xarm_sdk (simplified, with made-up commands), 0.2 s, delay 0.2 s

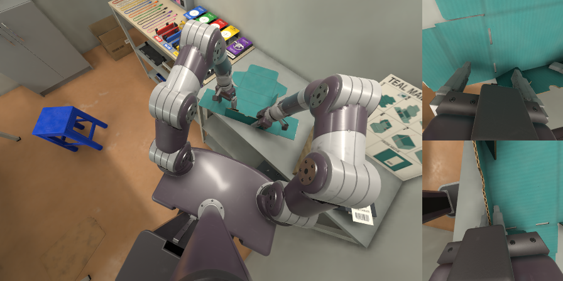R 418 -53 27, 1 35 -94, 100 0 1, 7. L 467 129 43, -4 -20 -98, -33 -92 20, 94. Base. Camera -6 22 711, 33 14 -93, 39 -92 0
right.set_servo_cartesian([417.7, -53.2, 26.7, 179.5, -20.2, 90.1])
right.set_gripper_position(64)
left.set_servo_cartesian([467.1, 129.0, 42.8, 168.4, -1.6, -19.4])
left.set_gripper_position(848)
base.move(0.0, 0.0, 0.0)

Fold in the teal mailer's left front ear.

right.set_servo_cartesian([418.2, -52.7, 25.9, 179.7, -20.2, 89.9])
right.set_gripper_position(3)
left.set_servo_cartesian([451.5, 124.6, 45.3, 167.1, 0.8, -5.4])
left.set_gripper_position(850)
base.move(0.0, 0.1, 0.0)
